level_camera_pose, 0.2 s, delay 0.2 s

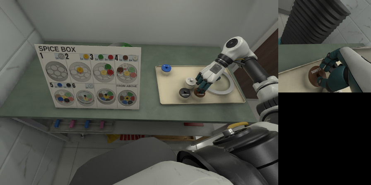R 335 521 353, -11 99 -9, -75 -14 -65, 20, tips 16 29 125, 24 64 125, 7 63 125, -10 40 66, -21 39 59. Base. Camera 591, 2 85 53, 100 -3 0
R584630338489599491425486435020t500500500i500500500m500500500r500500500l500500500 B500500500

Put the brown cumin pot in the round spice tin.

R584633338489599491425486435006t499507500i500494500m500492500r500500499l500500499
